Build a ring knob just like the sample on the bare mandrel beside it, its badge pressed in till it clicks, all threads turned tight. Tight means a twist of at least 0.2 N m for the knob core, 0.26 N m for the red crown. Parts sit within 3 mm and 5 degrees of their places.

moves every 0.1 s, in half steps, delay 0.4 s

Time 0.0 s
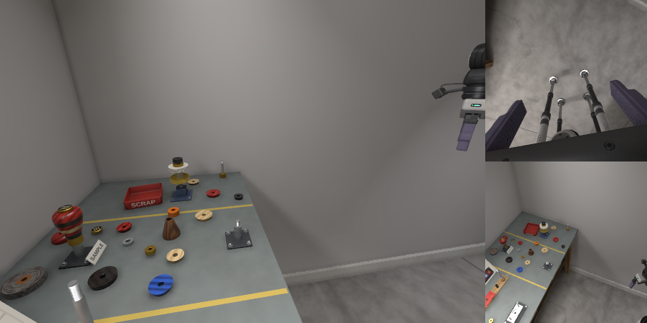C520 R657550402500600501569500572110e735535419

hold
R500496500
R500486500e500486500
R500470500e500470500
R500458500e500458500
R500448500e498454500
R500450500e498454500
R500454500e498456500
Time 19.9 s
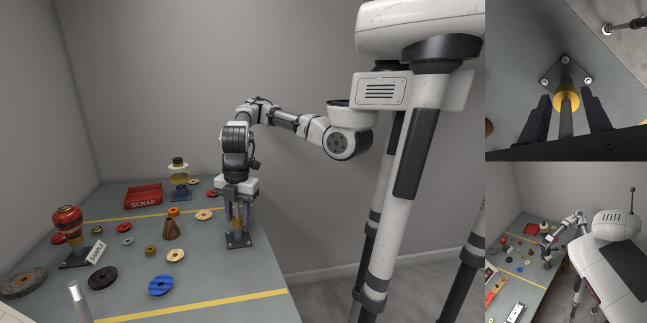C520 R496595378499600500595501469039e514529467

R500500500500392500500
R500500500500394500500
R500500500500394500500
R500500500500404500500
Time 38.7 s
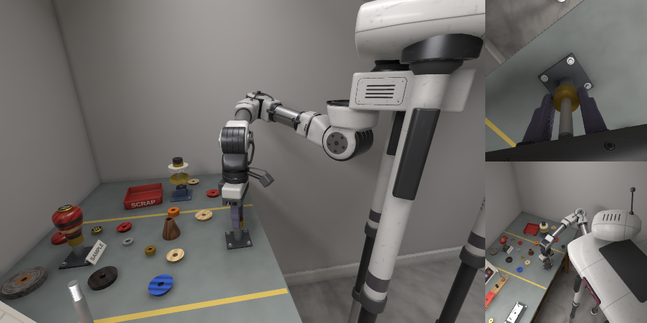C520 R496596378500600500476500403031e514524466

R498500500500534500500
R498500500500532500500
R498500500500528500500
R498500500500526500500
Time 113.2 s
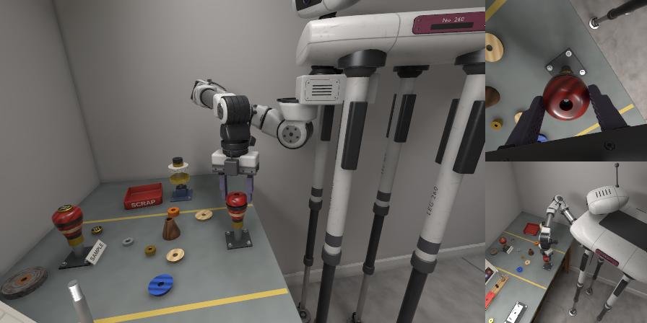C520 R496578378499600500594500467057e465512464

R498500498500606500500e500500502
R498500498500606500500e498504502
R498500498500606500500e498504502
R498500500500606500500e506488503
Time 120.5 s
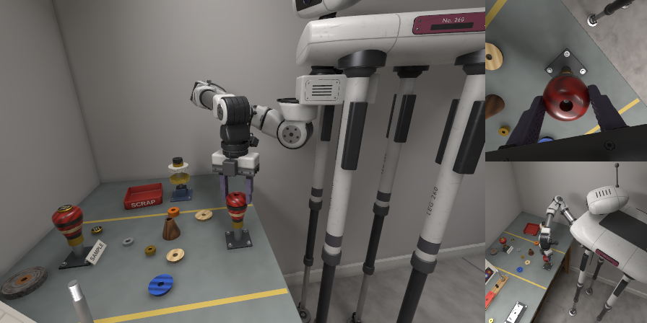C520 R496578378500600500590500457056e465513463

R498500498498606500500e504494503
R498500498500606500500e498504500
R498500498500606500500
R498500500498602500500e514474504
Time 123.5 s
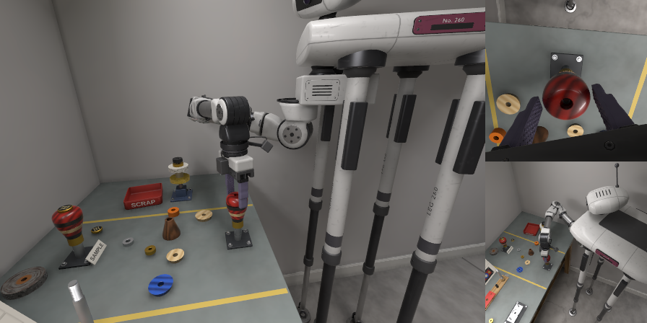C520 R496578378500600500563500422066e460530461

R500500500500394500500e502492500
R500500500500394500500
R500500502500394500500e500502502
R500500500498394500500e503492505
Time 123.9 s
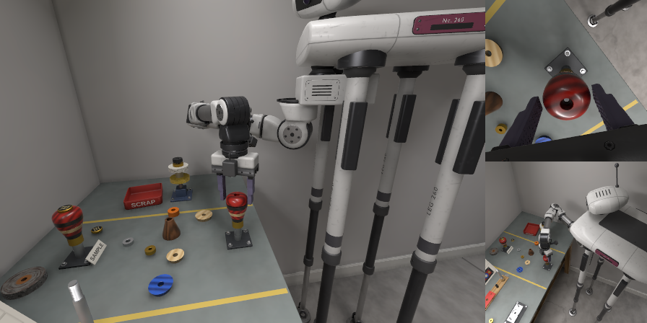C520 R496578378500600500598500479066e459532460

R500500500498396500500
R500500500500396500500e499508496
R500500500500394500500e500498500
R500500500500394502500
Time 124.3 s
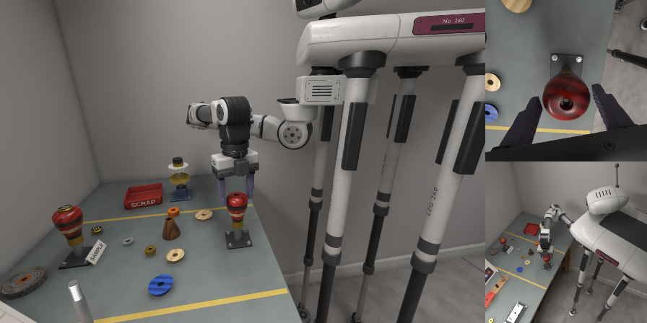C520 R496578378500600500584500554066e459533460

R500500500500394500500e500496502
R500502500500394500500e502492502
R500500500500402500500
R500500500500414500500e498506500
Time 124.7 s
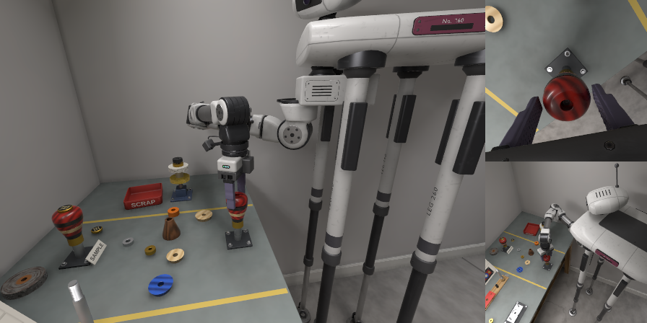C520 R496578378500600500522500598066e459533460

R498500500500438500500e503482507
R500500500500470500500
hold
hold
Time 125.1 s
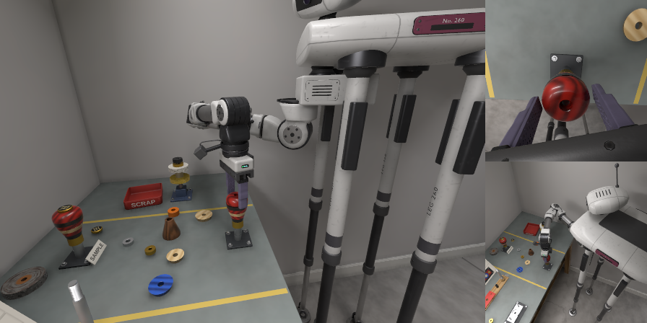C520 R496578378500600499449500586066e459533460

R500500500500502500480
hold
R500500500
hold
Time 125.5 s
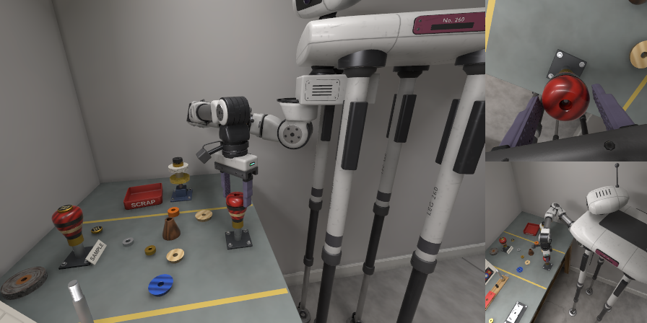C520 R496578378500600500427500568066e460531461

hold
hold
R500500500500516500500
R500500500500544500500
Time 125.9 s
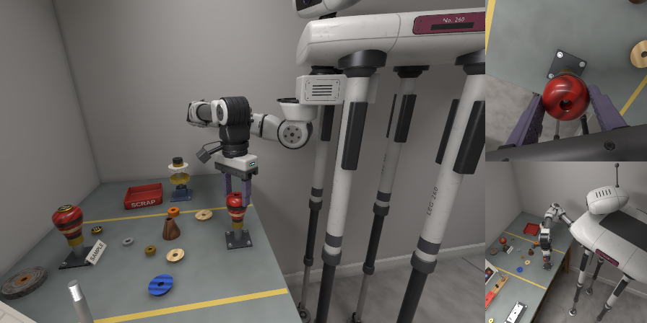C520 R496578378500600499427500568057e460531461

R500500500500572500500
R500500500500592500500
R500500500500602500500
R500500500500604500500
R500500500500604500500
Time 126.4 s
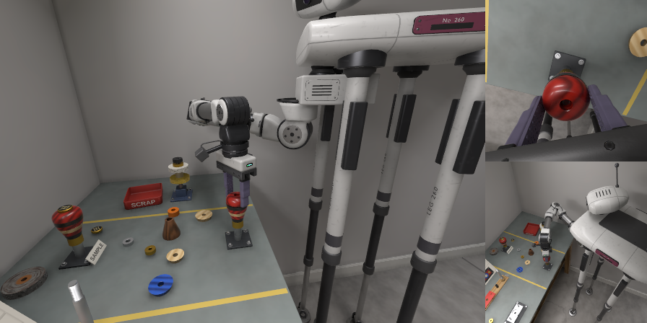C520 R496578378500600499450501587057e460528462

R500500498500606500500
R500500498500606500500
R500500498500604500500e506482501
R500500498500604500500e502496498
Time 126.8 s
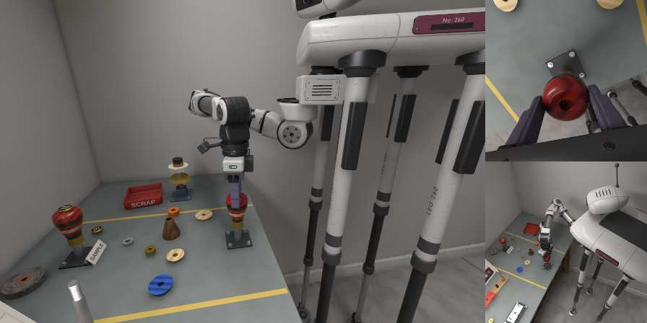C520 R496579378500600499514501599057e462521463

R500500498500606498500e500498498
R500500498500606498500e498504500
R500500498500604500500e498502500
R498500500500604500500e498506500
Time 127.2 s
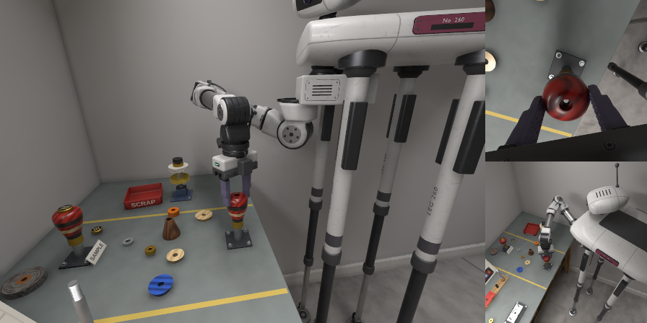C520 R496579378499600499579501561057e465513464

R500500500500606500500e502494500
R500500500500606500500e498504500
R500500500500604498500e502498500
R500500500500604498500e498508500
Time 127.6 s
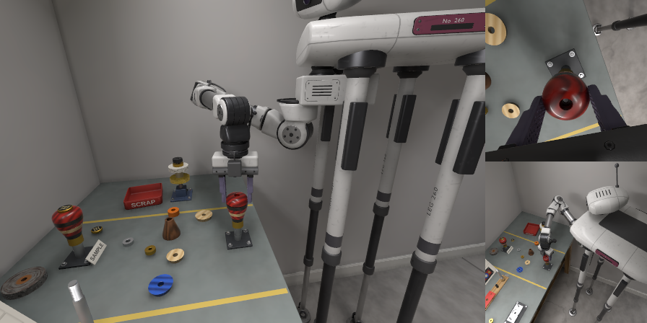C520 R496579378500600499599500488056e465513463

R500500500500606500500e500500500
R500500500500606500500e498504500
R500500500500606500500e502494502
R500500498500604500500e500496500
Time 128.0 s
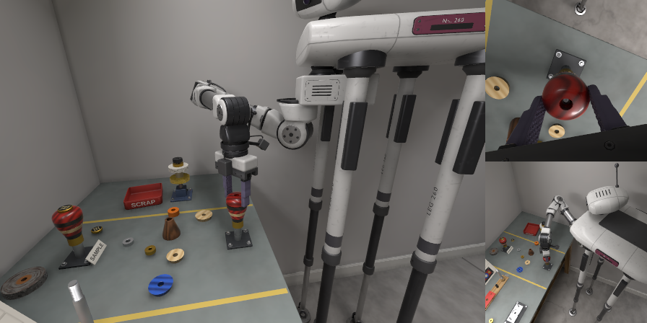C520 R496579378500600500563500422056e465513463

R500502498500604500500e498500500
R500502498498598500500
R500502498498586500500e512474504
R500502498500562500500
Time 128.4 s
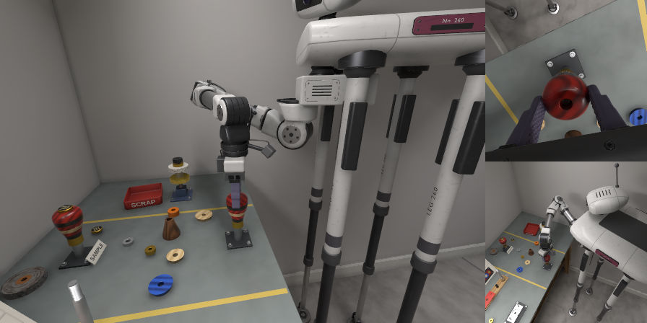C520 R496579378499600500481500402056e465513463

R500500498500530500500
hold
hold
R500500500500500500500
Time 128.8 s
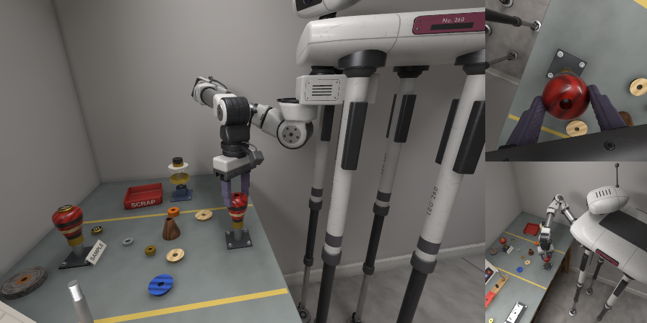C520 R496579378499600500430499428056e466510464

hold
hold
hold
R500500500500500500510
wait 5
R500500500500498500500
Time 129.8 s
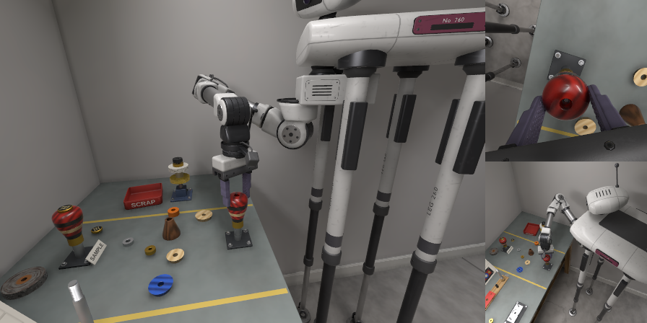C520 R496579378499600500425499434056e467508464

R500500498500474500500
R500500498500444500500
R500502498498420500500
R500502500500404500500e480550499
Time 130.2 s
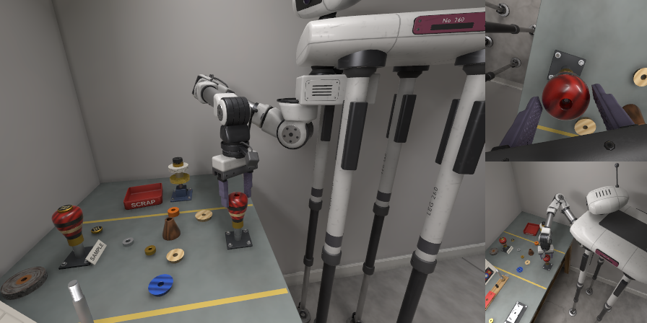C520 R496579378499600500425499434066e467508464

R500500500500396500500
R498500500500396500500
R500500500500396500500
R500500500500396500500
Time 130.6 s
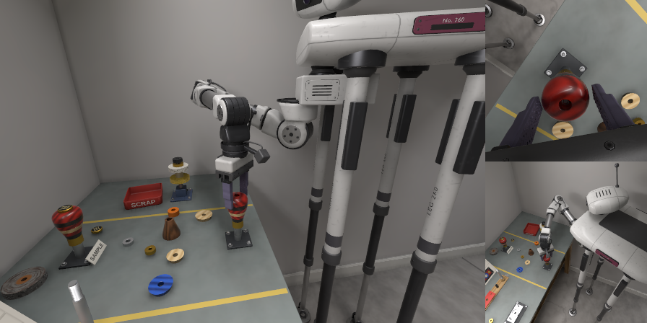C520 R496579378500600499461499408066e465513464

R500500500500394502500
R500500500500394502500e487546492
R500500500500396500500
R500500500500396500500
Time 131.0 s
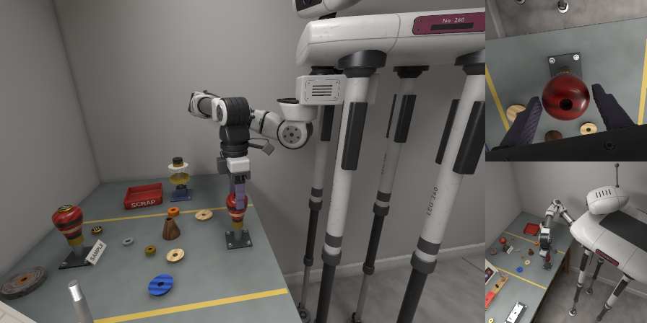C520 R496579378500600499536499407066e462522463

R500500500500396500500e498508500
R500500500500396500500e502492500
R500500500500394500500
R500500500500394500500e500498502
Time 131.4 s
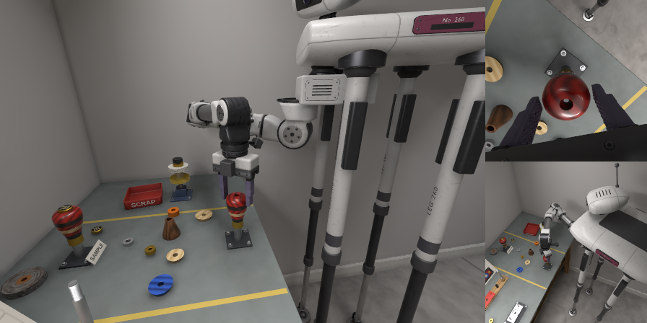C520 R496579378500600499591500459066e459532461

R500500500500396500500e500498502
R500500502500396500500
R500500500500394500500e500498502
R500500500500394500500e502488500
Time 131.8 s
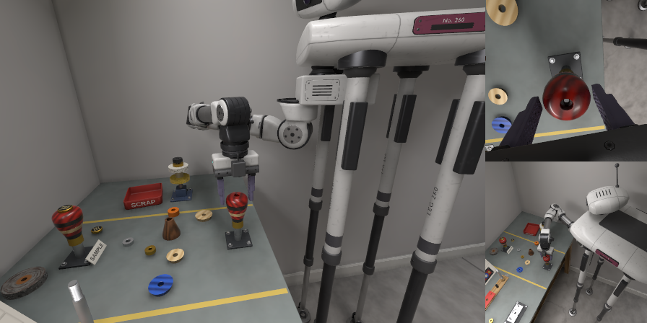C520 R496579378500600499594500535066e459533460

R500500500500396500500e500498502
R500500500498396500500e504494503
R498500500498396500500
R500500500500396500500e500498500
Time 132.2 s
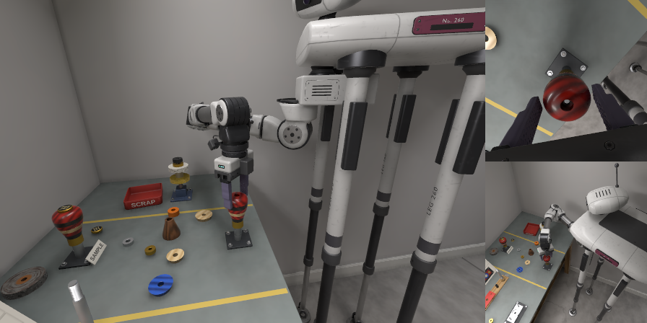C520 R496579378500600500543500590066e459534460

R500500500500406500500e502490500
R500500500500420502500
R500500500500448500500
hold
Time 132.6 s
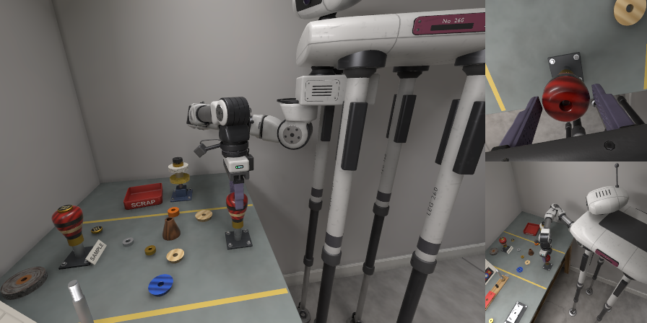C520 R496579378500600499468501595066e459533461

hold
R502500500500500502480
hold
hold
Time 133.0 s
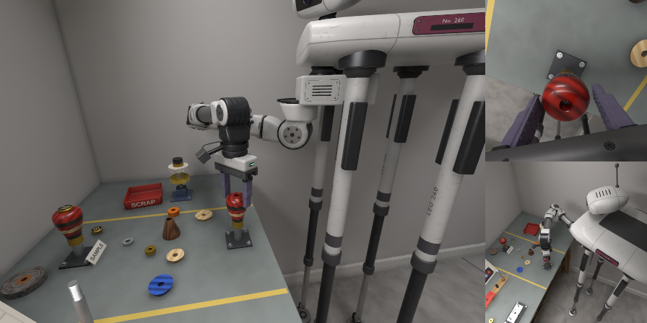C520 R496579378500600499427500568066e459534460

hold
hold
hold
hold
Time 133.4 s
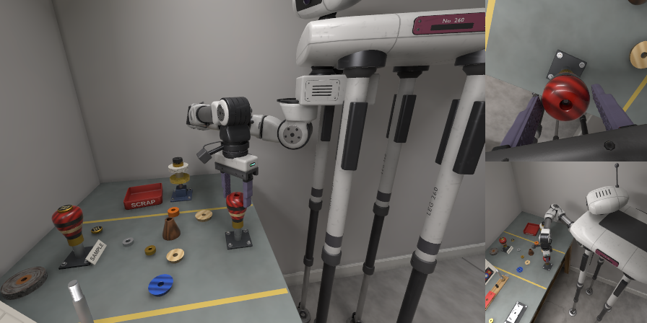C520 R496579378499600499427500568058e459534460

hold
R498500500500532498500
R498500500500564498500
R500500500500586500500
R500500500500600500500
R500500500500606500500
R500500500500606500500
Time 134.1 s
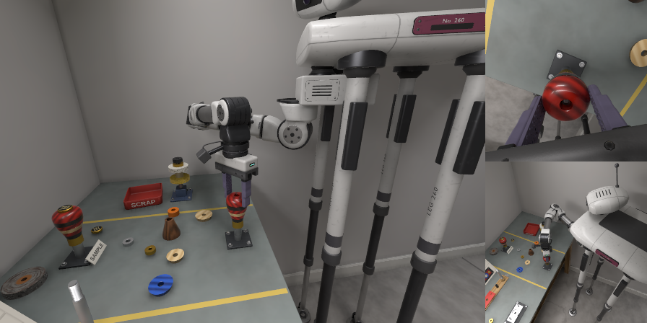C520 R496579378500600500433500574057e459533460

R500500500500606500500
R500500498500606500500
R500500498500606500500
R500500498500606500500e514460502
